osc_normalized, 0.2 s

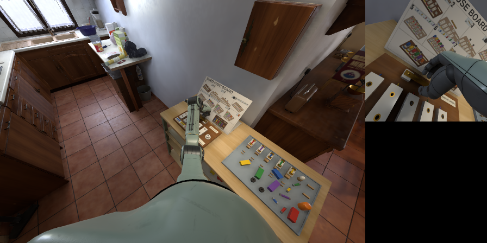R 801 92 879, 0 0 -100, 83 -56 0, 38, tips 19 28 149, 31 85 150, 8 84 150, -14 49 79. Base. Camera 104 25 1614, 62 21 -76, 32 -95 0

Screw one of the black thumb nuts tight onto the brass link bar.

[-0.138, -0.153, 0.082, -0.001, -0.003, 0.029, 0.34, 0.000, 0.000, 0.000, 0.000, 0.000, 0.000, 0.000, 0.000, 0.000, 0.000, 0.000, 0.000, 0.000, 0.000, 0.000]
